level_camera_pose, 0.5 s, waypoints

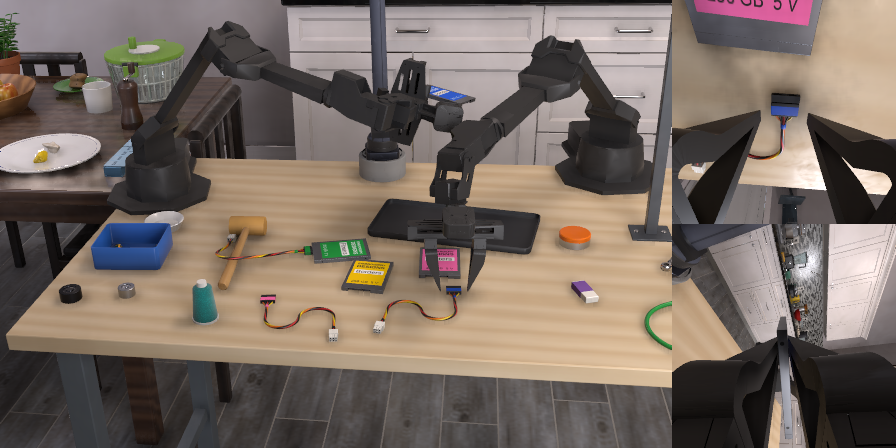R 149 503 1585, 44 12 89, 17 -98 4, 6. L 164 714 1234, -2 97 -25, 100 0 -7, 42. Camera 1534, -2 44 90, 100 4 0
R537626646544512589517402504006 L541678559498597475600500493042

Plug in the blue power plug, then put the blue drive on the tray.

R537626646544512589517402504001 L541679559498597476600500493019
